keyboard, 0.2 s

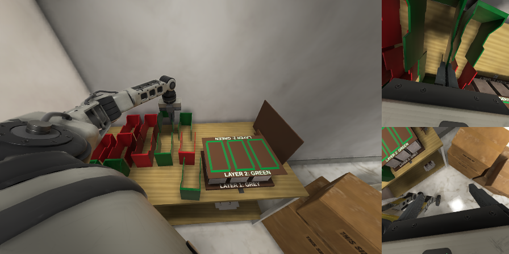R 425 232 -128, 11 92 37, 96 0 -29, 110. L -106 458 557, 0 100 0, 100 0 5, 3. Base. Head 38 43. Camera 636, 0 68 73, 100 0 0

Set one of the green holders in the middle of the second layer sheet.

L> d12 r39 s7 x3
